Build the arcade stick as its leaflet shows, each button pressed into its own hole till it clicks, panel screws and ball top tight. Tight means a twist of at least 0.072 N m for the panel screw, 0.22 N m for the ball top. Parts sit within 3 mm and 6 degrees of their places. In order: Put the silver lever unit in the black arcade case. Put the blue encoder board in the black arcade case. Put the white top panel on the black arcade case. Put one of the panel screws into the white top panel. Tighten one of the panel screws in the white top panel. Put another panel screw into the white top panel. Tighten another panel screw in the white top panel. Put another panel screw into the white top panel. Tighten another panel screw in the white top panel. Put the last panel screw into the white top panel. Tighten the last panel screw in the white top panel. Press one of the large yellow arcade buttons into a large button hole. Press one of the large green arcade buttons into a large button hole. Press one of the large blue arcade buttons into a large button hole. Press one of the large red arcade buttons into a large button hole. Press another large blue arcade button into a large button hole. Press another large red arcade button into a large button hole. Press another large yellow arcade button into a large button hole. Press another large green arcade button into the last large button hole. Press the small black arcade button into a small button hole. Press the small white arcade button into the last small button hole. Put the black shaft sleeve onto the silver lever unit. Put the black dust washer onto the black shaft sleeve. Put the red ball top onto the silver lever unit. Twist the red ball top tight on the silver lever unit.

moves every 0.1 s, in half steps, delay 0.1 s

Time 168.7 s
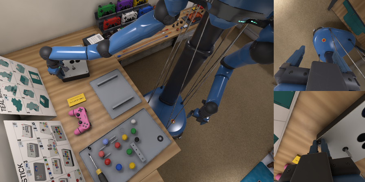C561 R393724391499600500513500599015e473658397 L629759332500600500411500545094e663676400

R500498500500394500500
R500500500500394500500
R500500500500394500500
R500498500500394500500
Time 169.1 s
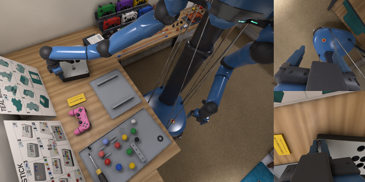C561 R393724390499600499436500577015e473657397 L629759332500600500411500545094e663676400

R500498500500392500500
R500500500500392500500
R501500502500394500500
R501500502500394500500
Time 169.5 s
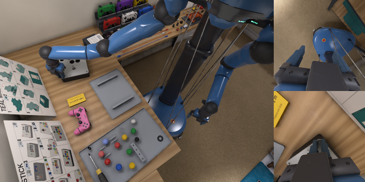C561 R393724390500600499400500506015e472657397 L629759332500600500411500545094e663676400

R500500500501394502500
R500500500501394502500
R502500499500394500500
R500498500500392500500
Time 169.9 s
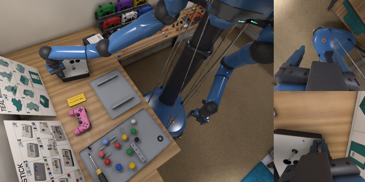C561 R393724391500600500427500432015e472657397 L629759332500600500411500545094e663676400

R500498500500400500485
R500500500500442500500
R500500500500494500500
R500500500500548500500
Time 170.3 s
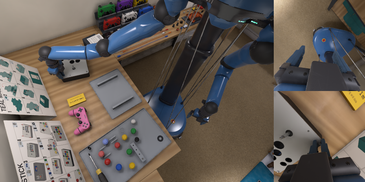C561 R393724390501600500485500401015e472656397 L629759332500600500411500545094e663676400

R500500500500588500500
R502500499500606500500
R500500500500608500500
R500500500500608500500
